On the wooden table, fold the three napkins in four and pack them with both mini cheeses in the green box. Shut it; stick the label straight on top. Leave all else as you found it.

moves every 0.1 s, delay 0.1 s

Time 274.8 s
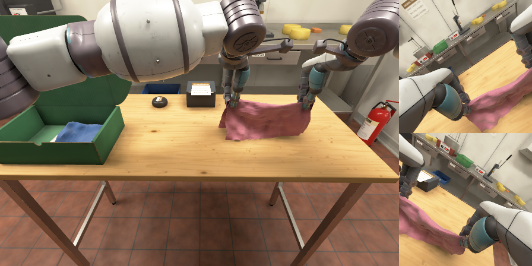C537 R574571381500600500503500600000t522547654i531563655m505558654e652530271 L520570384500600501496501400000t521454654i531439655m505442653e407529323 E500537

R483490489 L482490487
R483495489 L483495488
R483498489 L483498488e483495493
R482499488499500500500 L482499487e481496492
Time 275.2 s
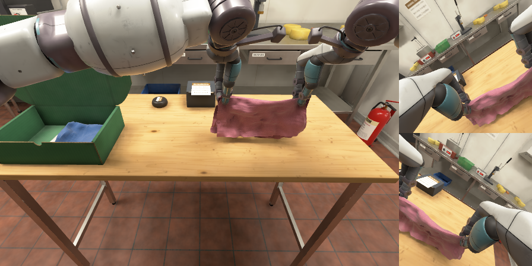C537 R567567376500600501502499600000t522547654i531563655m505558654e651529272 L512566378500600500497500400000t521454654i531439655m505442653e400528320 E500537

R481499487 L481499486
R480499487 L480499486500499500500
R479500487e495494506 L479499486
R478500487500499500500 L478500486
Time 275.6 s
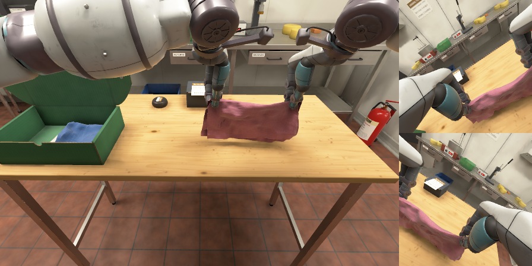C537 R560567371500600500502500600000t522547654i531563655m505558654e649528274 L505566373500600501497501400000t521454654i531439655m505442653e393528317 E500537

R477499486 L477500485
R476499485 L476499484499499501500e479498488
R476500484 L475499484e476497486
R475500485499499500500 L475499484e475500485
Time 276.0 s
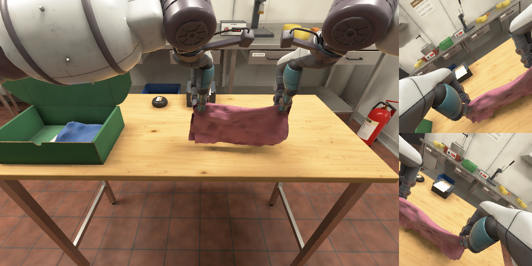C537 R550567365500600500501500600000t522547654i531563655m505558654e647526277 L495566366500600501498501400000t521454654i531439655m505442653e383529312 E500537

R474500484 L475500483e474502484
R474499485 L475500484e476502484
R476500485 L476500485499499500500e478500484
R478500486 L478499486
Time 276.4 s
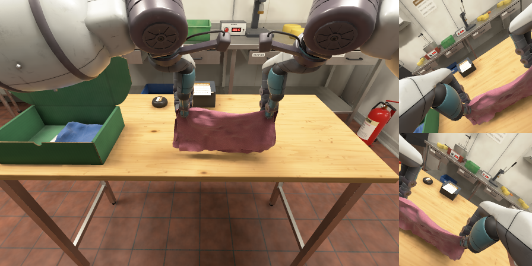C537 R539566358500600500500500600000t522547654i531563655m505558654e643524282 L484566359500600500499500400000t521454654i531439655m505442653e373529305 E500537

R480500487 L480499487
R482500489 L482500488
R484500491 L485500490
R487500492 L487501492
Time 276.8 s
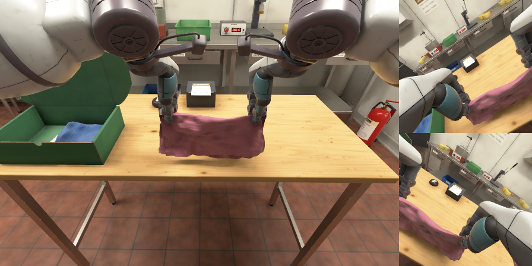C537 R529566352500600500500500600000t522547654i531563655m505558654e638522288 L475565353500600500499500400000t521454654i531439655m505442653e363530297 E500537

R490500494 L489501494
R492500495e496496504 L492500495
Re499496501 L496500497
R499500499
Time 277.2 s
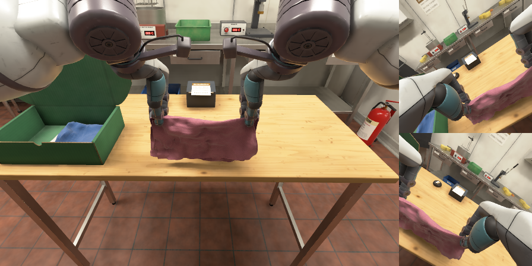C537 R525566350500600500501500600000t522547654i531563655m505558654e636521290 L471566350500600500499500400000t521454654i531439655m505442653e360530294 E500537

hold
hold
hold
hold
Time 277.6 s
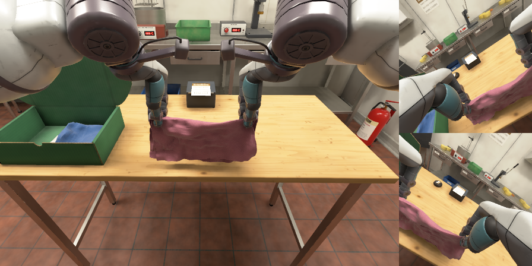C537 R525567350500600500501500600000t522547654i531563655m505558654e636521290 L471566350500600500499500400000t521454654i531439655m505442653e360531294 E500537

hold
hold
hold
R500503501 L500503500
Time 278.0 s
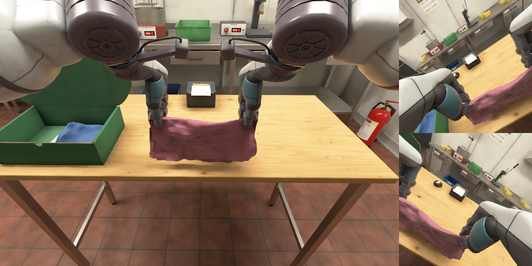C537 R525567350500600500500500600000t522547654i531563655m505558654e636521290 L471566350500600500499500400000t521454654i531439655m505442653e360531294 E500537

R500506501499500500500 L500506501499499500500
R500510502498500500500 L500509502498499500500
R500512504498500500500 L500512504498500500500
R500514506497500500500 L500514505497500500500
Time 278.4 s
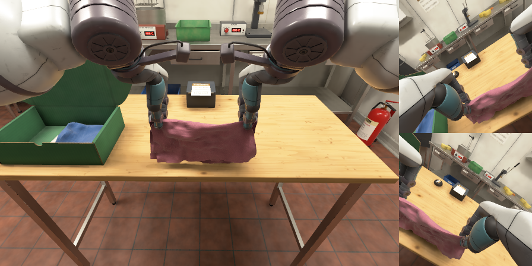C537 R525570350500600498500502600000t522547654i531563655m505558654e635523291 L471569350500600498500498400000t521454654i531439655m505442653e360533295 E500537

R500515508496500500500 L500515507496500500500
R500515511496500500500 L500514511496500500500e502504503
R500514514496500500500e496504505 L500514515497500500500e504502504
R500512516497500500500e494501506 L500512517497500500500
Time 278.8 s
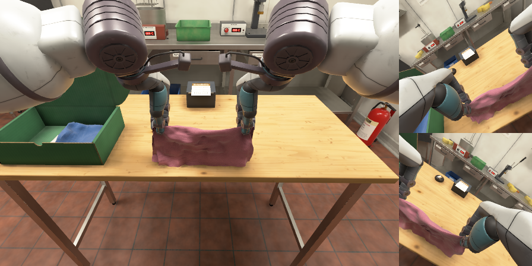C537 R525575353500600493500507600000t522547654i531563655m505558654e634525292 L471574353500600493500493400000t521454654i531439655m505442653e361534296 E500537

R500511518497500500500 L500512517496500500500
R500512517 L500512517
R500513516498500501500 L500513516499500500500
R500513514 L500514515499500500500
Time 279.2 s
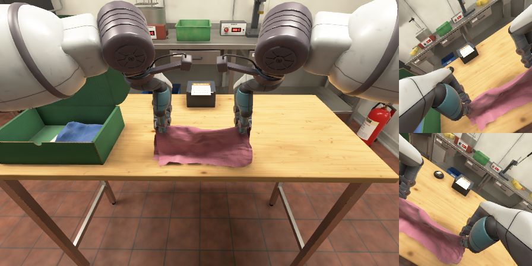C537 R525580360501599488500512599000t522547654i531563655m505558654e632526295 L471579360500599488500488401000t521454654i531439655m505442653e363536298 E500537

R500514514499500500500 L500514514
R500514514 L500514514499500500500
R500513515 L500514514
R500513515500500500500 L500514515
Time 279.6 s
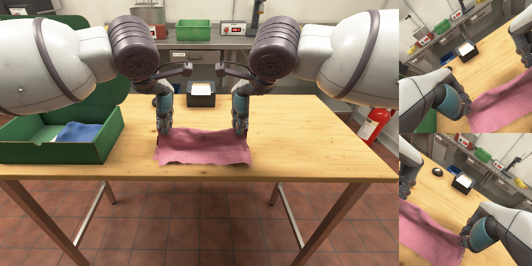C537 R525586366500599486500514599000t522547654i531563655m505558654e630530297 L471585366499599486500486401000t521454654i531439655m505442653e365539300 E500537

R500514515499500500500e495503505 L500513515500500500500
R500513515 L500512515
R501512515 L500513514
R501513514 L500513514e505504504
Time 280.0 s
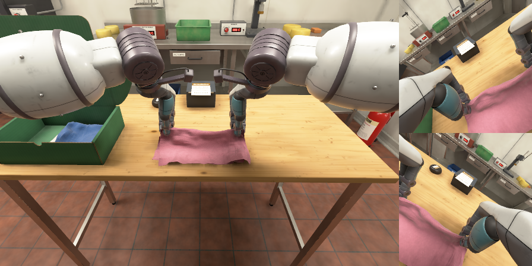C537 R525593374500599485500515599000t522547654i531563655m505558654e627533300 L471592374500599485500485401000t521454654i531439655m505442653e368543302 E500537

R500512514 L500512514e505502504
R500510513 L500509513
R500508510 L499508511
R500506507 L500506508
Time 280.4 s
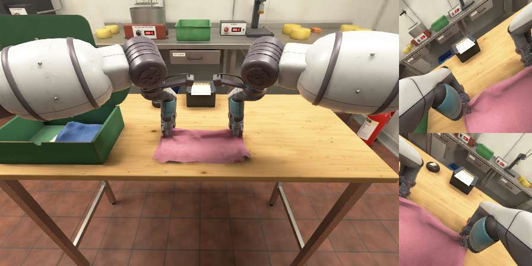C537 R525597379500599485500515599000t522547654i531563655m505558654e625534302 L471596379499599485500485401000t521454654i531439655m505442653e370543303 E500537

R500504505 L500504505
R500502503
hold
L500500500
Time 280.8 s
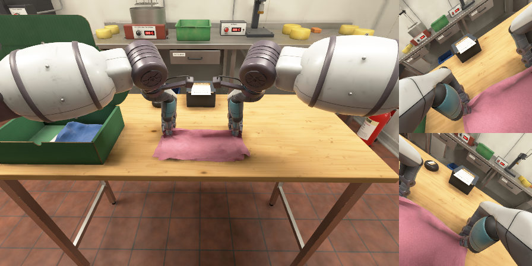C537 R525599381500599485500515599000t522547654i531563655m505558654e624536303 L470598381500599485500485401000t521454654i531439655m505442653e370545304 E500537

hold
Rt504534485i497477489m502492495 Lt504466485i498522490m502507496
Rt502520491i498492496m501503498 Lt502479492i498509496m501497499
Rt500493499i499513501m500519502 Lt501505498i500485501m499477502
Rt500473500i499530500m500530501 Lt501524500i501469501m500464502
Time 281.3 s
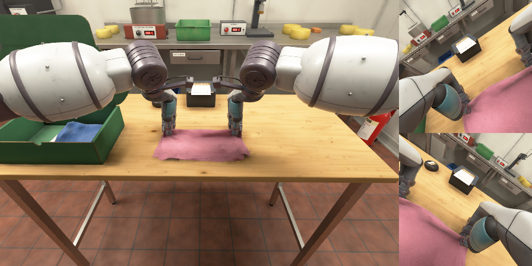C537 R525599381500599485500515599000t521548653i531564655m505560653e624536303 L470598381500599485500485401000t521454654i529439654m505441653e370545304 E500537

Rt500468501i499530499m501527501 Lt502529500i501468500m501469501
Rt500477501i500521499 Lt500523501i500481499m501482500
Rt500492500i500508499m501511500 Lt500509500i500490499
Lm500498500
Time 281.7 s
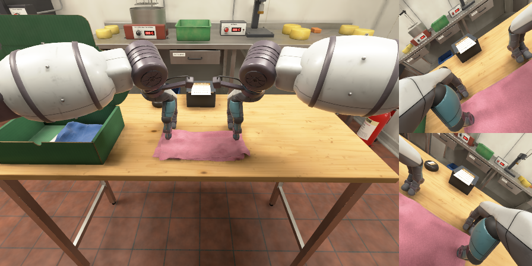C537 R525599381500599485500515599053t521520653i530595655m506590654e624536303 L470598381500599485500485401053t522480653i530408655m506405655e370545304 E500537

Li500497500
Lt500499500
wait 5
R500496501501500500500 L500496501
R500492501502500500500 L500492501501500500500
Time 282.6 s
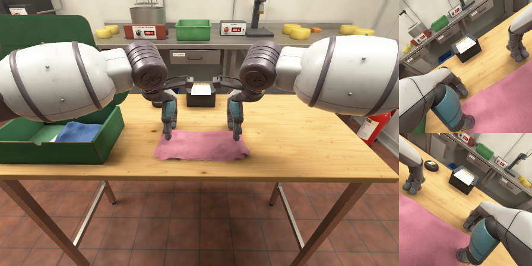C537 R525599381500599485500515599056t521520653i530596655m506596654e624536303 L470598381500599485500485401055t522480653i530404655m506404655e370545304 E500537

R500488501502499500500 L501488501503501500500
R500486500503498500500e503493497 L501486499503503500500
R499484499504495500500e505491495 L500484496503505499500
R499483498504493500500 L500484493504507499500
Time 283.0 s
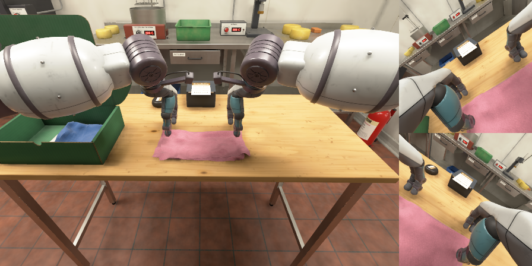C537 R525594382500599488499512599056t521520653i530596655m506596654e625534302 L471593382499599488498488401055t522480653i530404655m506404655e370543303 E500537

R499485498504491500500 L501485489504509500500
R499489497504490501500 L501488487504510500500
R498493498502488501500 L502493488503511499500
R498497499501487501500 L503497489501513499500
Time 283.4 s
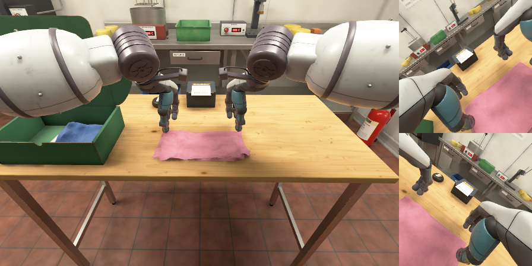C537 R525588381501600495486505599056t521520653i530596655m506596654e628532299 L471587378499600495485495401055t522480653i530404655m506404655e366542300 E500537

R497499500501486501500 L503499489500514499500e491499492
R496499500501486501500 L504499489500514499500
R495498499501486501500e503498497 L505499488501514499500
R495498499501486500500e502498498 L505499489501515500500
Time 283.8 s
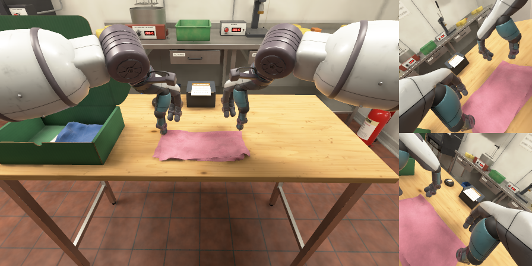C537 R523587381501600497466503594056t521520653i530596655m506596654e630534297 L472586373499600496466496406055t522480653i530404655m506404655e362542296 E500537

R494499499500485500500 L505499489500515499500
R494500500500485501500 L506499490500514499500
R493500500501486501500 L507500491500514499500
R493500499501486501500 L508499491501515499500
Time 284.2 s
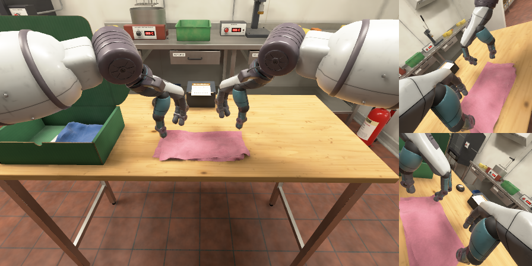C537 R521587381501600498446503584056t521520653i530596655m506596654e631534297 L475586368499600498446498416055t522480653i530404655m506404655e359543294 E500537

R492500499500486501500 L507500491501515499500
R492500500500486501500 L508500491500514500500e501500501
R492499500501485501500 L508500493500514500500e502499502
R492500500501485501500 L509500494500514499500e502501502
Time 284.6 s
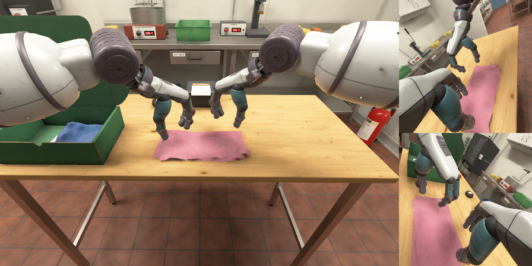C537 R518586380501600499430501571056t521520653i530596655m506596654e630536298 L478586364499600499429499429055t522480653i530404655m506404655e359544294 E500537

R492500500500486500500 L509501494500514499500
R490501499500486500500e492502507 L509501494500514499500
R489502500500486500500 L509501495500515500500
R489502500500485500500 L510502496500515500500
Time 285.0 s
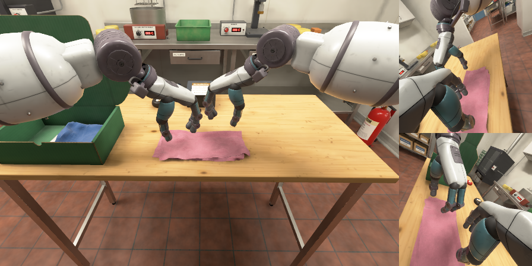C537 R514586380500600500416500554056t521520653i530596655m506596654e627538300 L482586362500600500416500446055t522480653i530404655m506404655e360545295 E500537

R488503500500485500500 L512503496500514500500
R487504500500486500500 L513504496500514500500
R486505500499486500500 L513504496500514500500
R486504500500487500500e485505511 L513505496499514500500
